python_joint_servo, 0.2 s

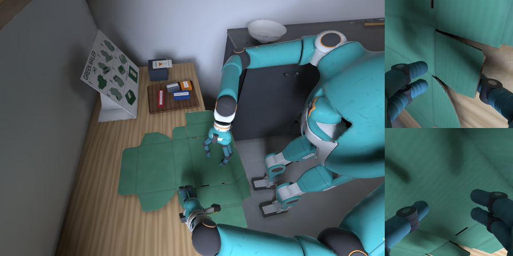R joints 89 39 -64 92 76 -71 -66, 533 20 846, 14 33 -93, -72 68 13, 47, tips 0 -32 145, 12 32 146, -12 33 146. L joints 77 44 -39 54 95 -72 -73, 672 166 839, 17 -60 -78, -1 79 -61, 48, tips 0 33 145, 12 -31 147, -12 -32 147. Torso joints 429. Base. Camera 671 352 1508, -8 -60 -80, -99 14 0
right.servo_j([1.555, 0.687, -1.123, 1.612, 1.323, -1.245, -1.146])
right.gripper.move(0.047)
right.move_thumb(0.000, -0.032, 0.145)
right.move_index(0.012, 0.032, 0.146)
right.move_middle(-0.012, 0.033, 0.146)
left.servo_j([1.346, 0.769, -0.682, 0.937, 1.667, -1.248, -1.277])
left.gripper.move(0.048)
left.move_thumb(0.000, 0.033, 0.145)
left.move_index(0.012, -0.031, 0.147)
left.move_middle(-0.012, -0.032, 0.147)
torso.move(0.429)
base.move(0.000, 0.000, 0.000)

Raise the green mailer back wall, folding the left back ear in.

right.servo_j([1.546, 0.666, -1.103, 1.527, 1.399, -1.197, -1.466])
right.gripper.move(0.039)
right.move_thumb(0.000, -0.028, 0.145)
right.move_index(0.012, 0.028, 0.146)
right.move_middle(-0.012, 0.029, 0.146)
left.servo_j([1.345, 0.768, -0.683, 0.936, 1.667, -1.248, -1.278])
left.gripper.move(0.047)
left.move_thumb(0.000, 0.032, 0.145)
